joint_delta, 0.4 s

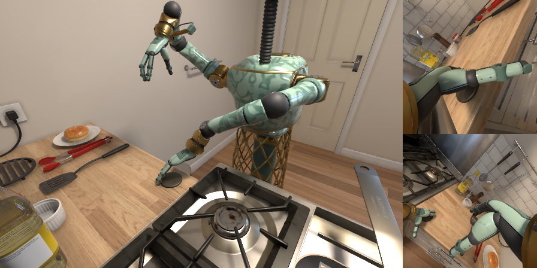R joints 153 50 69 96 106 88 -137, 392 -212 322, 0 0 -100, 100 0 0, 81, tips 13 -10 103, 18 89 104, 3 90 105. L joints 94 -7 59 75 50 45 -93, 461 -104 -1, 11 -5 -99, -90 42 -12, 81, tips 92 12 55, 20 -106 95, 3 -108 102. Torso joints 731. Camera 802 297 452, -67 -56 -48, -63 78 -3

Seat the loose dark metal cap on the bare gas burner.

L520470529351749469215500t500501500i500498500m499499498
